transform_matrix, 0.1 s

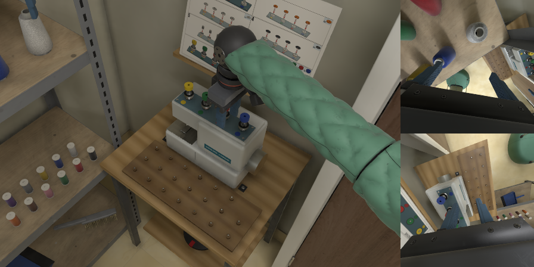R 758 -493 1053, 1 0 -100, -70 71 0, 40. L 901 -9 1261, 0 0 -100, 0 -100 0, 110. Camera 178 -373 1715, 63 -6 -78, -7 -100 2
right matrix: -0.712 -0.702 0.006 0.758 -0.702 0.712 0.001 -0.493 -0.005 -0.004 -1.000 1.053; gripper: 0.040
left matrix: 1.000 0.000 0.000 0.901 0.000 -1.000 0.001 -0.009 0.000 -0.001 -1.000 1.261; gripper: 0.110

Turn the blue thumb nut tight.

right matrix: -0.712 -0.702 0.000 0.728 -0.702 0.712 0.004 -0.466 -0.003 0.003 -1.000 1.059
left matrix: 1.000 0.000 0.001 0.901 0.000 -1.000 0.001 -0.009 0.001 -0.001 -1.000 1.260
